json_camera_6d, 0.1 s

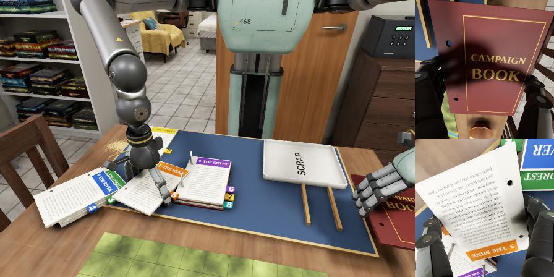R -159 129 674, 2 84 54, -71 -36 60, 126, tips 0 -80 142, 23 64 147, 0 71 146, -23 78 144. L 384 141 490, -3 84 55, 98 14 -16, 126, tips 0 78 144, 23 -72 146, 0 -72 146, -23 -72 146. Base. Camera 506, -1 -84 -54
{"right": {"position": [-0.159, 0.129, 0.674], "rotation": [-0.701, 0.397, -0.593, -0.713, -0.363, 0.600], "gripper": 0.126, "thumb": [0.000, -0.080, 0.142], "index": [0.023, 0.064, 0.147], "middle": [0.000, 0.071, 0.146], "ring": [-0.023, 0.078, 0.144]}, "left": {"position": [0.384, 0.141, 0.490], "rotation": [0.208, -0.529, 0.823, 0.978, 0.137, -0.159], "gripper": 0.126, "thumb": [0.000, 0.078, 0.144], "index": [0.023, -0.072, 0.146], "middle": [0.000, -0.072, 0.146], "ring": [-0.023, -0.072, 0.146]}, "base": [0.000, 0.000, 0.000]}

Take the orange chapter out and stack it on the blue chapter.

{"right": {"position": [-0.160, 0.125, 0.671], "rotation": [-0.702, 0.395, -0.592, -0.712, -0.365, 0.600], "gripper": 0.117, "thumb": [0.000, -0.064, 0.148], "index": [0.023, 0.056, 0.148], "middle": [0.000, 0.060, 0.148], "ring": [-0.023, 0.071, 0.147]}, "left": {"position": [0.383, 0.141, 0.490], "rotation": [0.208, -0.529, 0.822, 0.978, 0.137, -0.159], "gripper": 0.117, "thumb": [0.000, 0.058, 0.150], "index": [0.023, -0.062, 0.149], "middle": [0.000, -0.061, 0.149], "ring": [-0.023, -0.063, 0.148]}, "base": [0.000, 0.000, 0.000]}
